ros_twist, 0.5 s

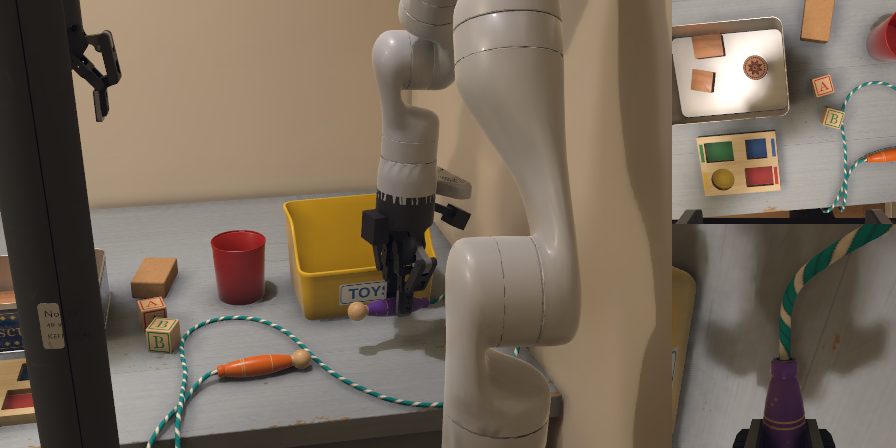R 438 -302 72, -2 5 -100, -93 -37 0, 23. L 447 106 329, 0 0 -100, 0 -100 0, 85. Camera -561 -141 589, 92 -7 -38, -8 -100 -1

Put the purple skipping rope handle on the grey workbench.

right_twist: {linear: {x: -0.002, y: 0.004, z: -0.074}, angular: {x: -0.21, y: -0.08, z: 0.00}}
right_gripper: {position: 0.000}
left_twist: {linear: {x: 0.000, y: 0.000, z: 0.000}, angular: {x: 0.00, y: 0.00, z: 0.00}}
left_gripper: {position: 0.085}
